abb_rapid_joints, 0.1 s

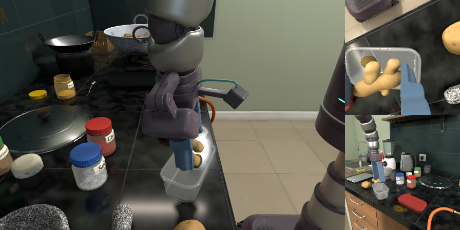R joints -14 23 -8 14 3 20 43, 575 225 916, -8 -11 -99, 25 96 -13, 88. Torso joints 343. Camera 595 580 1236, 1 -86 -51, -100 -1 0
MoveAbsJ [-14.5,23.3,-8.2,14.2,2.8,19.9,43.0], vmax, fine, tool0;
g_MoveTo 88.4;
Set_torso [342.7];

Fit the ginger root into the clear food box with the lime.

MoveAbsJ [-14.3,23.9,-8.5,13.9,2.0,19.7,44.0], vmax, fine, tool0;
g_MoveTo 81.0;
